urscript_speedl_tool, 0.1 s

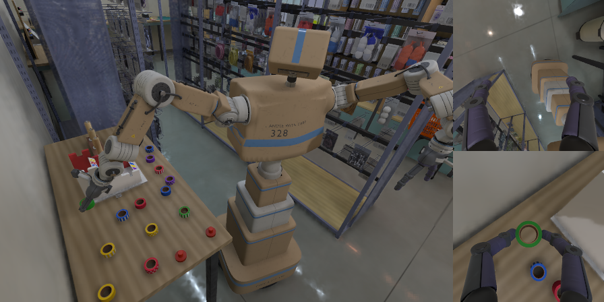R -466 659 539, -57 82 2, 4 1 100, 38, tips 0 -27 146, 0 27 146. L 684 538 575, 0 100 0, -94 0 -34, 126, tips 0 75 146, 0 -74 147. Base. Camera 772, 3 60 80, 100 -5 0

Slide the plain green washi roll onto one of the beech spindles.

speedl(in_tool([0.186, 0.114, -0.108, -0.10, 0.02, 0.12]), a=5) # right
rq_move(208) # right
set_thumb([0.000, 0.000, 0.000]) # right
set_index([0.000, 0.000, 0.000]) # right
speedl(in_tool([0.000, 0.000, 0.000, 0.00, 0.00, 0.00]), a=5) # left
rq_move(0) # left
set_thumb([0.000, 0.000, 0.000]) # left
set_index([0.000, 0.000, 0.000]) # left
set_base([0.000, 0.000, 0.00])
